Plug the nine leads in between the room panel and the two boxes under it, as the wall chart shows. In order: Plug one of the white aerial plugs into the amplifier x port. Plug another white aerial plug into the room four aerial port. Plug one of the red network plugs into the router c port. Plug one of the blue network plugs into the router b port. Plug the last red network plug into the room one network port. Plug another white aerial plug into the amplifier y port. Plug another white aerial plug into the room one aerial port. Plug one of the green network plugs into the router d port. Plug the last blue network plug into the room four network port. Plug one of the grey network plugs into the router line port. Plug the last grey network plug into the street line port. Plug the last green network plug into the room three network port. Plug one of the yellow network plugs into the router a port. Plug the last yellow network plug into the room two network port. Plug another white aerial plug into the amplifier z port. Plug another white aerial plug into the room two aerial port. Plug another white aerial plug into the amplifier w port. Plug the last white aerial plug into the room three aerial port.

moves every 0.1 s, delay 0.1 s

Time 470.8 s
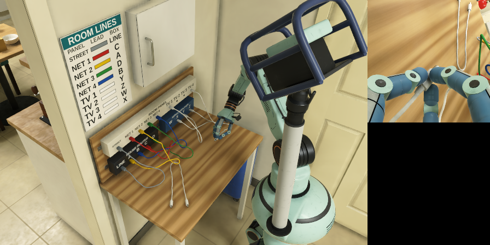C541 R543775545458561433410464524008t500490647i509505647m488511647e579668534

R489482509500518500500
R489482509500518501500
R490483510500518501500
R490484510500518500500
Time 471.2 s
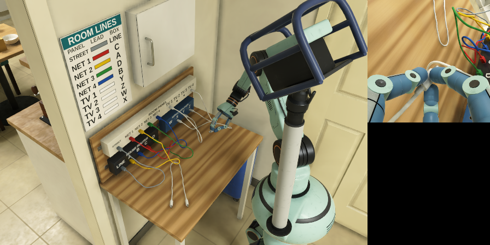C541 R538766549441561447420464547008t500490647i509505647m488511647e583659529

R489484510501519500500
R488485509501519500500
R487486509500518500500
R487487510500518500500
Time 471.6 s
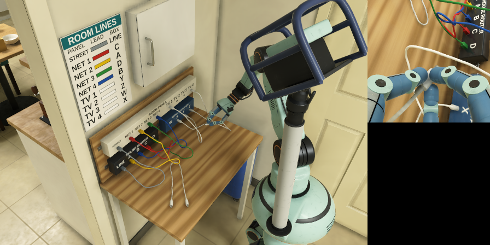C541 R532759555428562468438464569008t500490647i509505647m488511647e584650521

R487489511501518500500
R486489511501518500500
R485489511501519500500
R485491512501518500500
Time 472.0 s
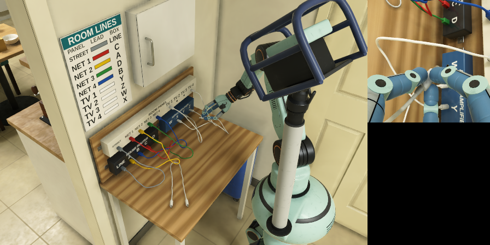C541 R526754560422562489459463583008t500490647i509505647m488511647e583644514

R484492513500518500500
R483494514500519500500
R482496515501519499500
R481498515501518499500
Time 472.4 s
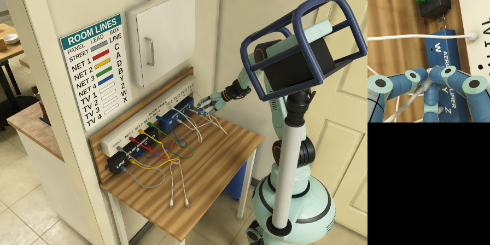C541 R518751567423562511483463591008t500490647i509505647m488511647e580641509

R479498516501518500500
R478499518501518500500
R476500519500518499500
R476501518500516499500
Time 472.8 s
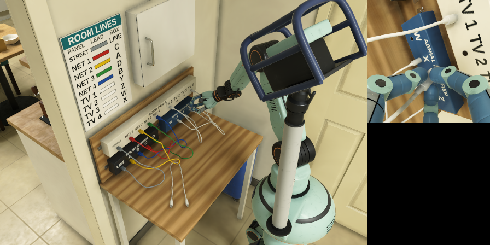C541 R511750574428563529504462593008t500490647i509505647m488511647e576641506

R478501516501513500500
R482502514501509500500
R485502511501505500500
R489501508
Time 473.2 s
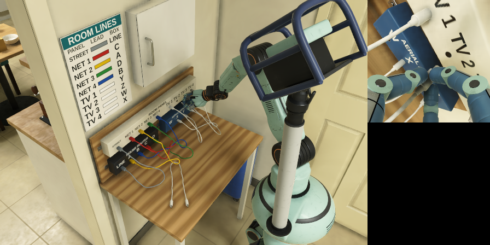C541 R501751582436564543522462590008t500490647i509505647m488511647e569644506

R493500505500501500500
hold
hold
R500500500501500500500
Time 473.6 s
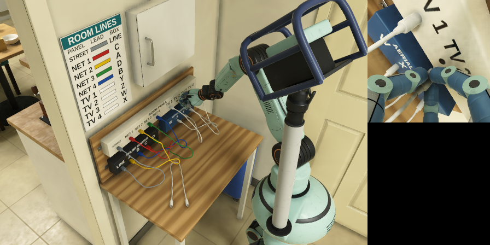C541 R498751583436563544524462589008t500490647i509505647m488511647e568645507

hold
hold
R496498501499500499500
R493496502498500497500
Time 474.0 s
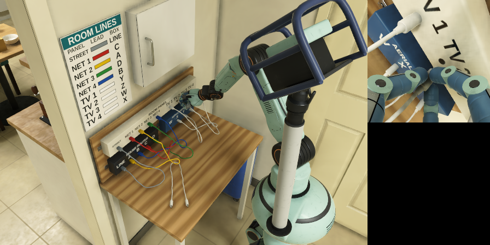C541 R498751583436563544524462589008t500490647i509505647m488511647e567645507

R494497503
R496500503
R498502503
R498501503
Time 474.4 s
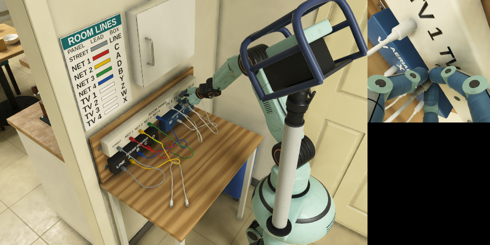C541 R496751585438566543523462590008t500490647i509505647m488511647e566646507

R499501502
hold
R499501501
R499501502
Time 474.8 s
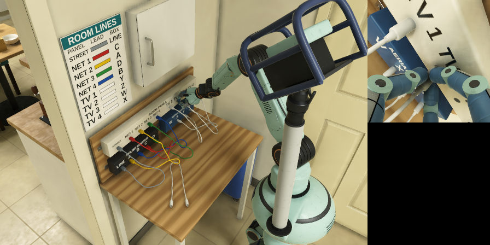C541 R496751585438565543523462590008t500490647i509505647m488511647e566646507

R498500502
hold
R497500502
hold
